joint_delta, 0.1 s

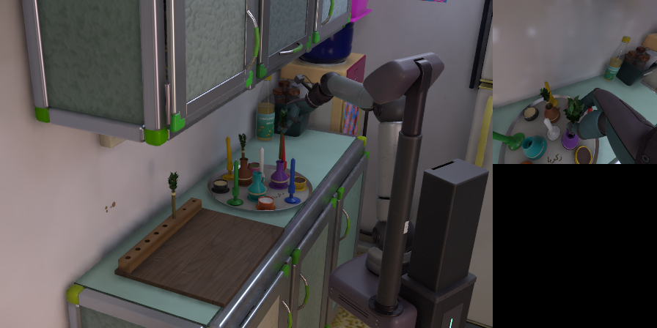R joints 27 20 11 75 28 53 -2, 631 -64 220, 6 52 -85, 96 -25 -8, 3, tips 15 36 126, 24 53 126, 6 57 125, -10 41 60, -21 40 55. Torso joints 549. Base. Camera -867 1236 976, 72 -55 -41, -60 -80 3

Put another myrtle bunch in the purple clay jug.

R494505497505490496507497t500508497i499496498m500497499r500500500l500500500
